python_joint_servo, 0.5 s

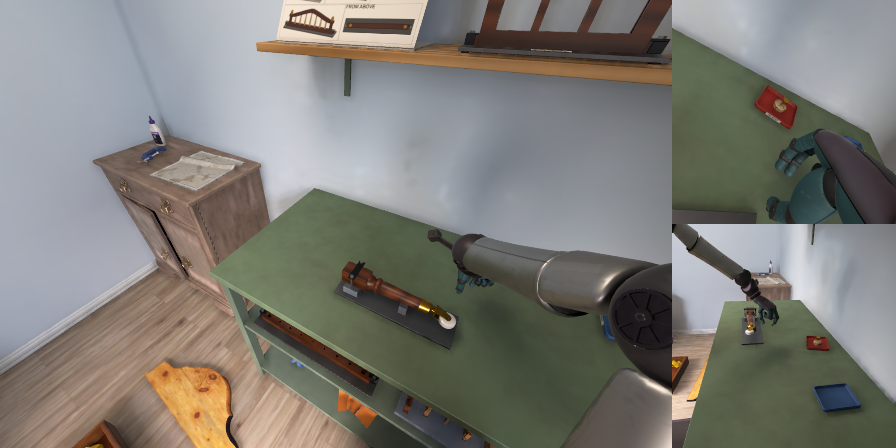R joints -5 29 18 98 -58 38 83, 593 114 116, -1 0 -100, 93 -38 -1, 32, tips 15 23 124, 24 69 125, 6 70 125, -10 40 66, -21 39 59. Torso joints 657. Base. Camera 17 197 704, 68 38 -63, 49 -87 0
arm.servo_j([-0.081, 0.505, 0.315, 1.719, -1.005, 0.668, 1.445])
arm.gripper.move(0.032)
arm.move_thumb(0.015, 0.023, 0.124)
arm.move_index(0.024, 0.069, 0.125)
arm.move_middle(0.006, 0.070, 0.125)
arm.move_ring(-0.010, 0.040, 0.066)
arm.move_little(-0.021, 0.039, 0.059)
torso.move(0.657)
base.move(0.000, 0.000, 0.000)

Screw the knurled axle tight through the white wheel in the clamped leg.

arm.servo_j([0.039, 0.780, 0.378, 1.273, -0.892, 0.694, 1.040])
arm.gripper.move(0.031)
arm.move_thumb(0.015, 0.024, 0.124)
arm.move_index(0.024, 0.070, 0.125)
arm.move_ring(-0.010, 0.040, 0.067)
base.move(0.000, 0.000, -0.001)
